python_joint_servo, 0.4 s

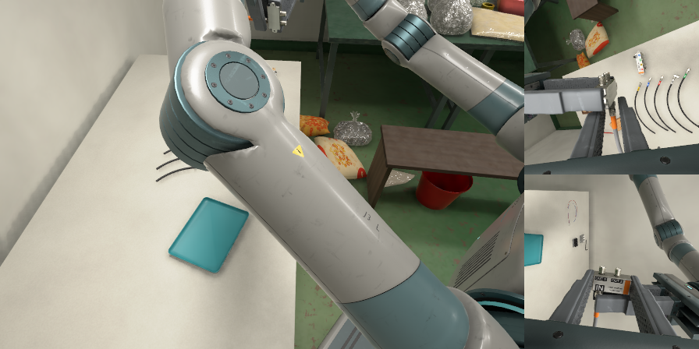R joints 91 22 -42 51 -48 103 -147, 669 -91 1295, -34 89 -31, -13 28 95, 54. L joints 123 10 -93 61 123 -79 79, 695 -76 1283, 20 -45 -87, -35 79 -50, 21. Torso joints 643. Camera 239 440 1584, 43 -49 -76, -75 -66 0
right.servo_j([1.596, 0.383, -0.729, 0.889, -0.829, 1.800, -2.557])
right.gripper.move(0.054)
left.servo_j([2.149, 0.174, -1.615, 1.058, 2.148, -1.378, 1.375])
left.gripper.move(0.021)
torso.move(0.643)

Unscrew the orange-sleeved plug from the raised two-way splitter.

right.servo_j([1.396, 0.398, -0.600, 0.979, -0.629, 1.629, -2.552])
right.gripper.move(0.044)
left.servo_j([2.055, 0.416, -1.556, 1.439, 2.065, -0.925, 1.481])
torso.move(0.642)
